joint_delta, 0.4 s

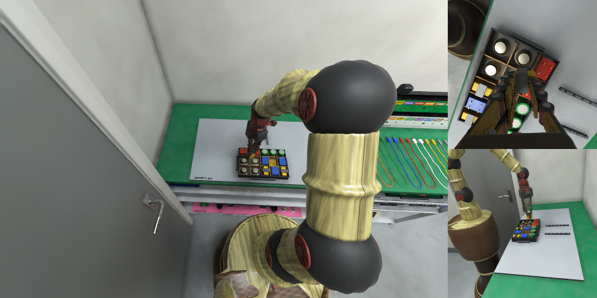R joints 5 0 37 103 2 39 -113, 496 -36 993, 0 2 -100, 96 28 0, 20. Torso joints 258. Base. Camera 46 180 1736, 53 -9 -84, -16 -99 0

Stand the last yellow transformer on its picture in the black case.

R628501510511488480608494 B500500500
